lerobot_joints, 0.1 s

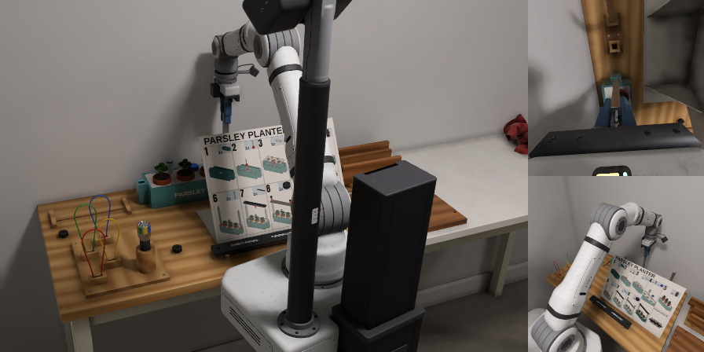R joints 11 38 74 0 67 90, 684 -118 241, 1 0 -100, -98 18 -1, 15. Torso joints 554. Base. Camera -875 784 984, 74 -50 -46, -55 -84 3
{"j1.pos": 10.7, "j2.pos": 37.8, "j3.pos": 74.2, "j4.pos": 0.1, "j5.pos": 67.2, "j6.pos": 89.5, "grip.pos": 14, "t1.pos": 554.5, "forward.pos": 0.0, "left.pos": 0.0, "turn_left.pos": 0.0}

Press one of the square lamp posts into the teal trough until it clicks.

{"j1.pos": 10.7, "j2.pos": 38.7, "j3.pos": 75.7, "j4.pos": 0.0, "j5.pos": 64.9, "j6.pos": 89.6, "grip.pos": 0, "t1.pos": 554.5, "forward.pos": 0.0, "left.pos": 0.0, "turn_left.pos": 0.0}
